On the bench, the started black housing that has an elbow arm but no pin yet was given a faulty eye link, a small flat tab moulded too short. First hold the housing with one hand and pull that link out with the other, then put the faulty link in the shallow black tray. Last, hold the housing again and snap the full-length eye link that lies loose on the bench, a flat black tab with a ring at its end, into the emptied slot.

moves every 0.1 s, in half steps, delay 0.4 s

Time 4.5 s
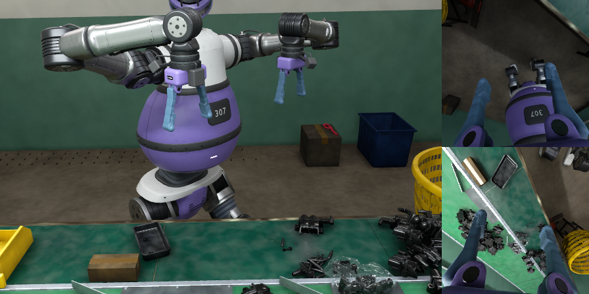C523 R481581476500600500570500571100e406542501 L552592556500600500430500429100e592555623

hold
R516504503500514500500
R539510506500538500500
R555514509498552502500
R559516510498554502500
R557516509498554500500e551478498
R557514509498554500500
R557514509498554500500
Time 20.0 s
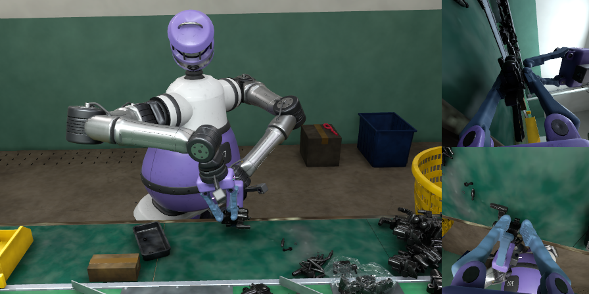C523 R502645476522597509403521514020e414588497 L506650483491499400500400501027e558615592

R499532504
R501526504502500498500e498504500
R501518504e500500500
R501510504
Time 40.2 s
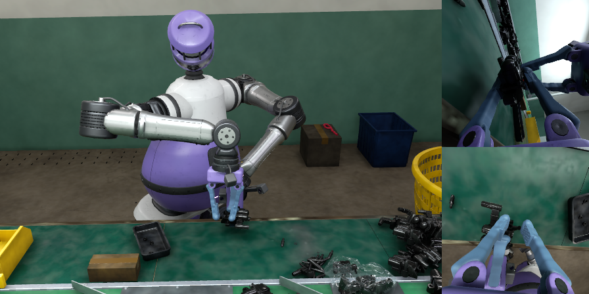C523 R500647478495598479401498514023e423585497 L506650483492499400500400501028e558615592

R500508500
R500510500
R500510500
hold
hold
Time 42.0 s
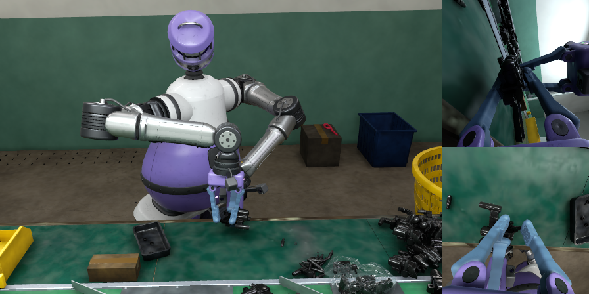C523 R501649477494598480401497514023e424586496 L506650483492499400500400501028e558615592

hold
R500504500
R498504500
R498504500
R498504500500498500500
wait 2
R500500500
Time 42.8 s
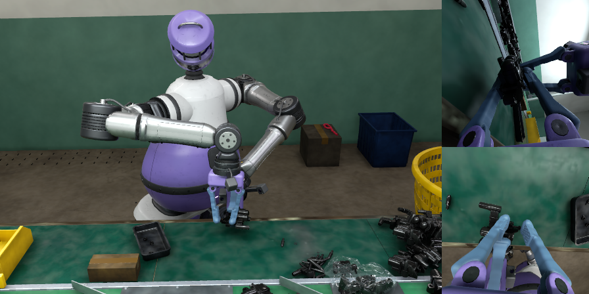C523 R500650478495598480401497514023e424586496 L506650483492499400500400501028e558615592

R500500500500500500510
R502500500500500500505
hold
hold
hold
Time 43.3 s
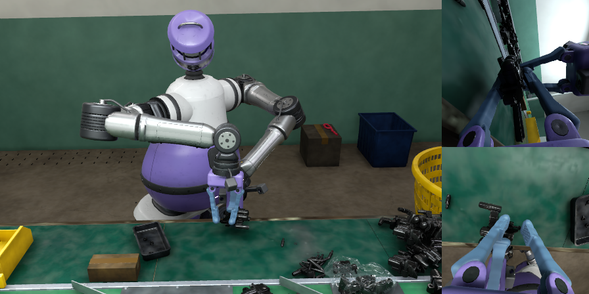C523 R500650478495598480401497513023e424586496 L506650483492499400500400501028e558615592

hold
hold
R500500502
hold
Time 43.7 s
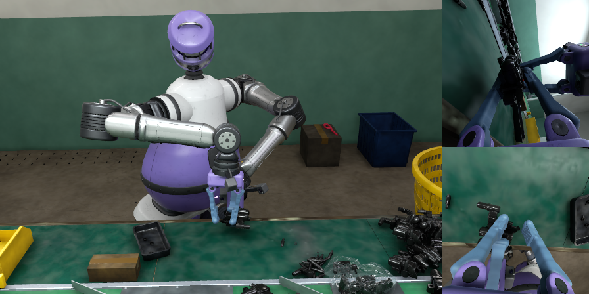C523 R500650478495598480401497513028e424586496 L506650483492499400500400501028e558615592

R500492500
R500486498
R500488498
hold
hold
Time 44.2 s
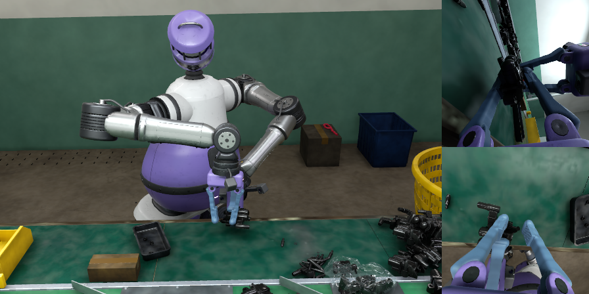C523 R500650478495598480401497513028e424586496 L506650483492499400500400501028e558615592

hold
R500498500500500500479
hold
hold
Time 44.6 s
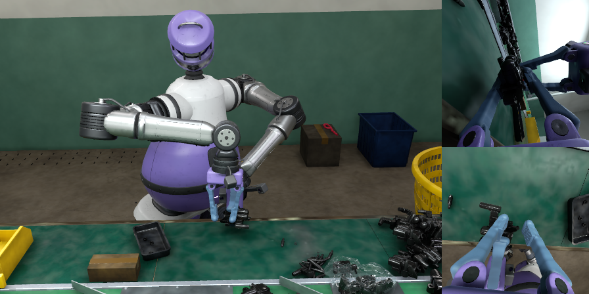C523 R500648477495598480401497513028e423586496 L506650483491499400500400501028e558615592

hold
R502502500
R504502501
R508502499e510492502
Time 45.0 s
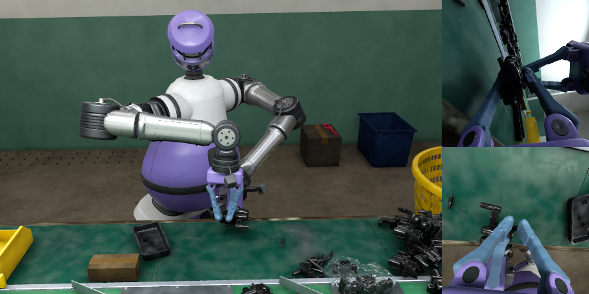C523 R500647477495598480401497513004e423586496 L506650483491499400500400501028e558615592

R510504500500502500500
R510504500
hold
hold
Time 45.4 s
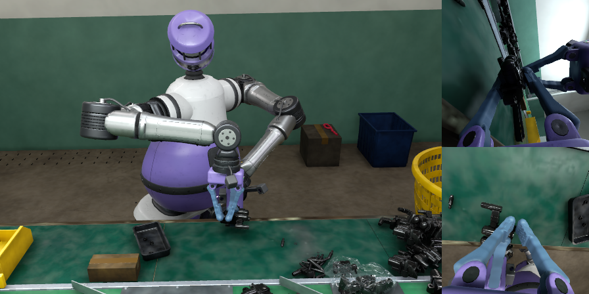C523 R501648477495598480401497513005e424586496 L506650483491499400500400501028e558615592

hold
R500504500
R500510500
R500518500
R498522500
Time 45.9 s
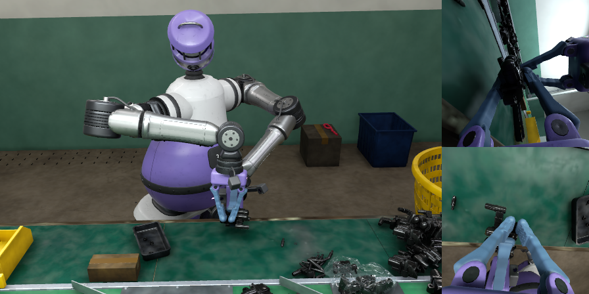C523 R502648477495598480401497514005e426585496 L506650483491499400500400501028e558615592

R498526500
R498530500
R498528500500500502500
R498520500
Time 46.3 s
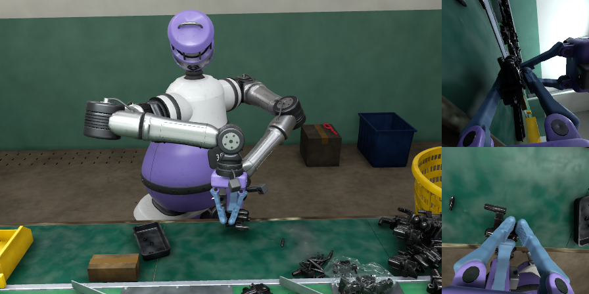C523 R503651477495598480401498514004e426585496 L506651483491500400500400500028e558615592

R498502500
R498486500500500502506
R500484502
R498486502500500500500
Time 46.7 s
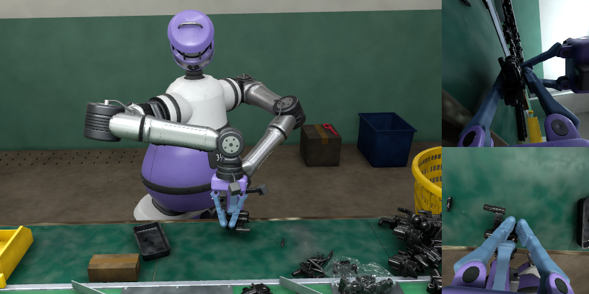C523 R503652477495598480401498514004e426586496 L506652483492502400499400498028e558615592

R492488501500502498500
R488492500500504498517
R490496500
R498498500
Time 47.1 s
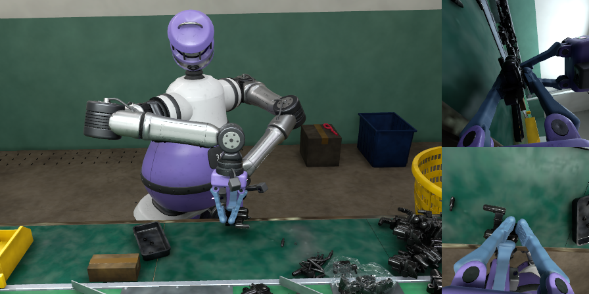C523 R502649477494598480401497514008e426585496 L506649483492498400500400502027e558615592

hold
hold
hold
R500504500502500498500
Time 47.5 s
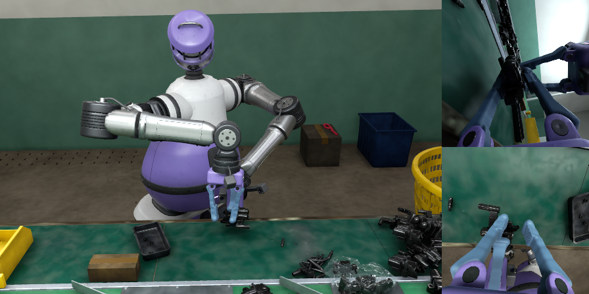C523 R500648477494598480401497516029e424585496 L506650483492499400500400501027e558615592

R500510500504502499500
R502512500504502499500
R502510500503502496500
R500508502502500498500
R500506502
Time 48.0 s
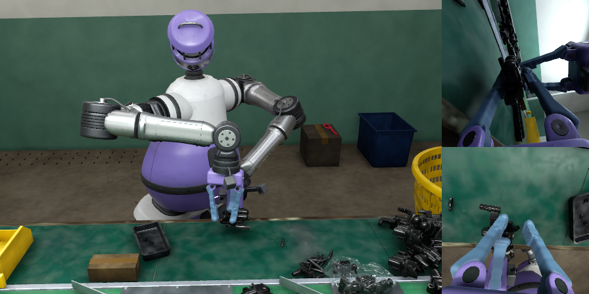C523 R500648477495598481401498516029e424585496 L506650483491499400500400501027e558615592

hold
hold
R500500502500500500495
hold
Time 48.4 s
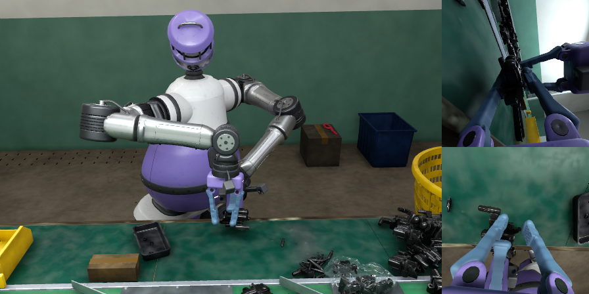C523 R500650477496598483401499517029e423587496 L506650483491499400500400501027e558615592

hold
hold
R500500500500500500490
R500500500500500500490
hold
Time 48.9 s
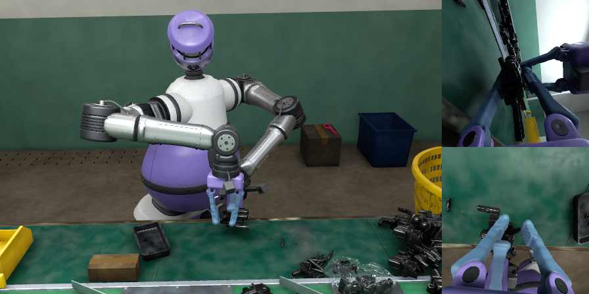C523 R500650477496598483401499517024e424587496 L506650483492499400500400501027e559615592

hold
hold
hold
hold
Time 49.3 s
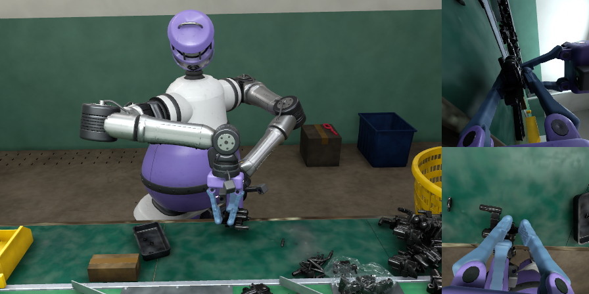C523 R501650477496598483401499517014e424587496 L505650483491499400500400501028e558615592

hold
hold
R498504500
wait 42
R498500500
R498496500
hold
hold
R500500500500500500503
hold
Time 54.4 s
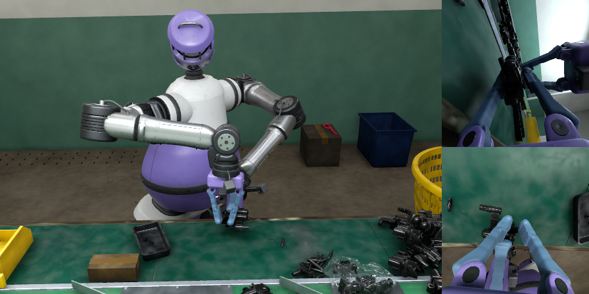C523 R501650477496598483401499517014e424587496 L506650483491499400500400501027e558615592

hold
hold
hold
R500500500500500500512
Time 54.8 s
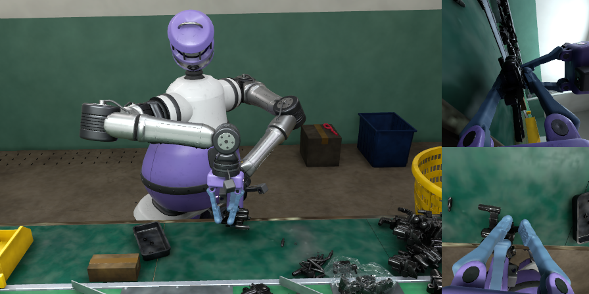C523 R501650477496598483401499517016e424587496 L506650483492499400500400501027e558615592

hold
hold
hold
hold
hold
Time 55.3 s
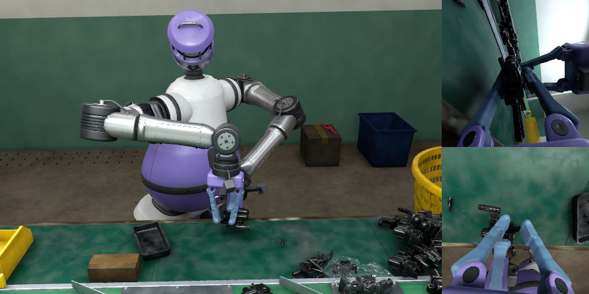C523 R500650477496598483401498517029e424587496 L506650483492499400500400501027e558615592

R500502500
R500504500500498498500
R500506500
R500508500502498500500
R500508500502498500500
hold
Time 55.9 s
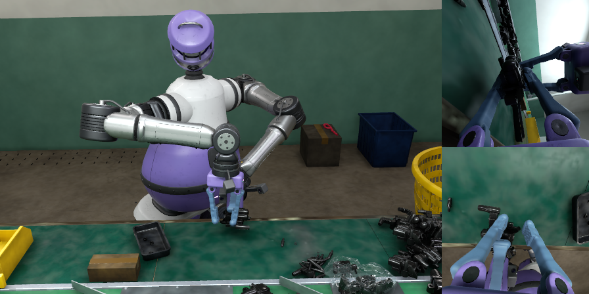C523 R500650477496598483401499517029e424587496 L506650483492499400500400501027e558615592

hold
hold
hold
R500500502
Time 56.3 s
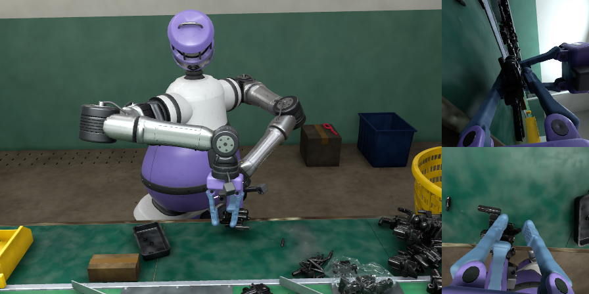C523 R500651477497599484401499515029e423587496 L506650483491499400500400501027e558615592

R498502502500500500497
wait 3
R500500500500500500495
hold
hold
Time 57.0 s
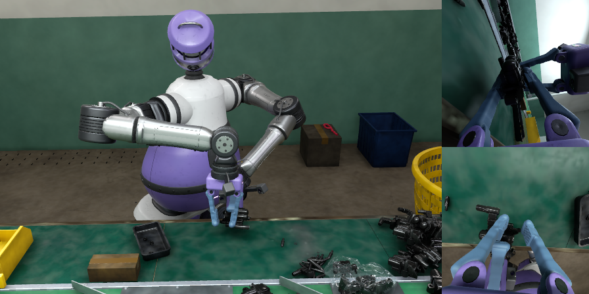C523 R500651477497599484401499515026e423588496 L506650483491499400500400501027e558615592

hold
R500500500500500500496
hold
hold
R500496502
R500492502
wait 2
R500496500
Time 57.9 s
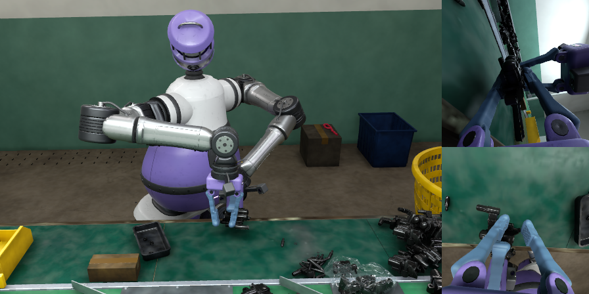C523 R500651477497599484401499516024e423588496 L506650483491499400500400501027e558615592

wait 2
R500500502
R500504502500500500510
R500502500500500500504
hold
R500500500
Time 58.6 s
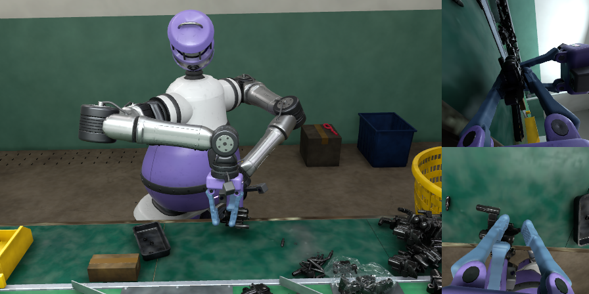C523 R500651477497599484401499516025e423587496 L506649483491498400500400502027e559615592

hold
hold
hold
hold
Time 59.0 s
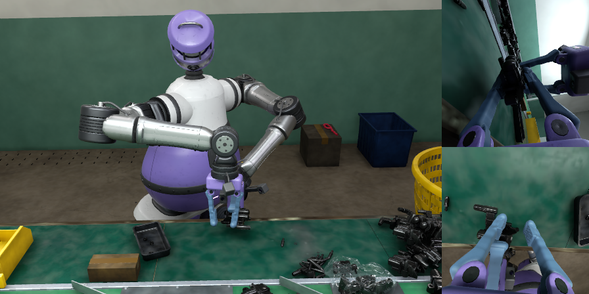C523 R500651477497599484401499516034e423588496 L506650483492499400500400501027e559615592

R500498500
R500484498e499488504
R501466496500500500540
R502454502502498500540
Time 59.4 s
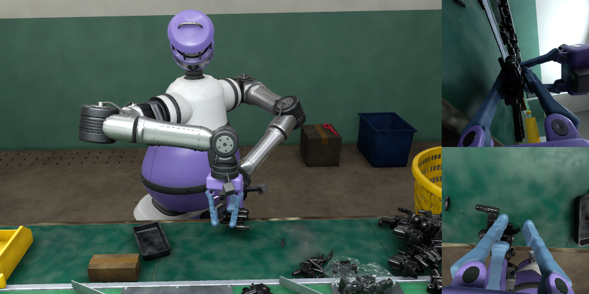C523 R500651477497599484401499516029e423588496 L506650483492499400500400501027e558615592

R508454511506498499540
R522462526517498497540
R535472536527496496519
R535488536529496497500
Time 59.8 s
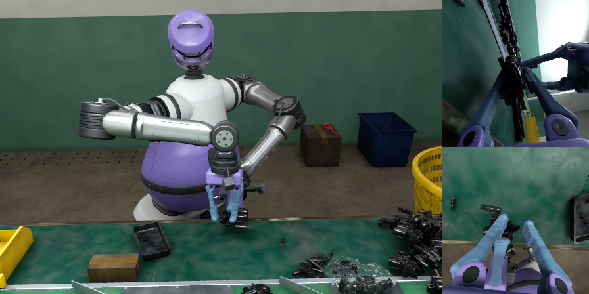C523 R500646477497599484401499516035e423586496 L506650483491499400500400501027e558615592

R529506531523498496500
R515530519512500498500
R505550507
R502552502
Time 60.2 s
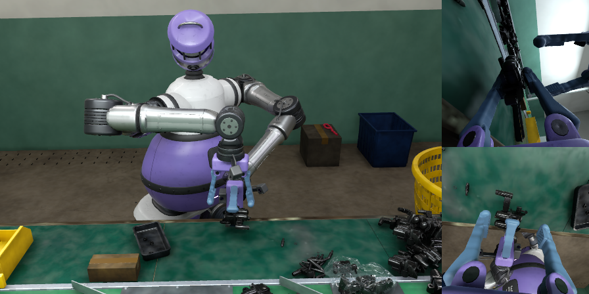C523 R506639483499600498401499513088e426584497 L506650483492499400500400501027e558615592

R500540502e500508498
R500522502
hold
hold
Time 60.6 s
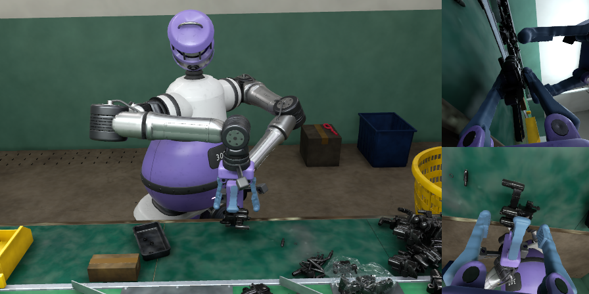C523 R509646486500600507401499512088e429587496 L506650483491499400500400501027e558615592

R500500500500500500460
R500500500500500500460
R500500500500500500460
R500500500500500500465
hold
